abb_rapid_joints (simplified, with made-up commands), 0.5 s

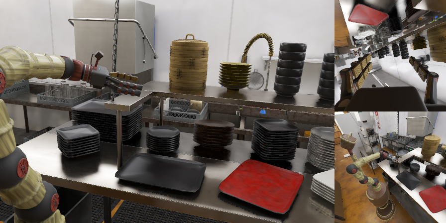R joints 0 -34 13 120 -79 68 -74, 376 -249 432, 35 -91 -24, 93 31 19, 108. Torso joints 354. Camera -683 -453 643, 96 7 -28, 9 -100 4
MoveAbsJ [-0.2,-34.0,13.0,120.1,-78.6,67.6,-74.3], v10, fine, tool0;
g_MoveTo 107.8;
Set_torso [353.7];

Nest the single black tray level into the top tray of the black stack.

MoveAbsJ [8.2,-32.3,12.4,116.9,-64.1,65.1,-68.1], v100, fine, tool0;
g_MoveTo 40.2;
